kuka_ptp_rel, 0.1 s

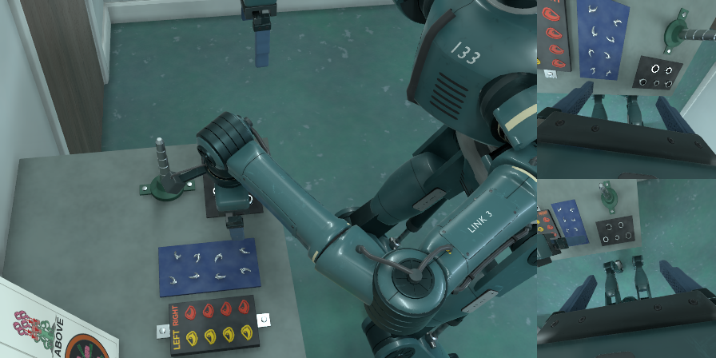R joints 105 26 -69 96 -72 115 -103, 406 -91 313, 0 0 -100, 0 -100 0, 110. L joints 85 34 -78 93 -82 88 -127, 475 92 134, -8 -27 -96, -9 -96 28, 110. Torso joints 333. Base. Camera 562 753 978, -14 -63 -77, -98 20 1

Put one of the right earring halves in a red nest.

R: PTP_REL {A1 -0.45, A2 0.20, A3 -0.17, A4 0.66, A5 -0.28, A6 -0.40, A7 0.21}
L: PTP_REL {A1 0.88, A2 -1.12, A3 -2.90, A4 -0.36, A5 -1.18, A6 -0.97, A7 -1.95}
SET_torso({t1 4.6})
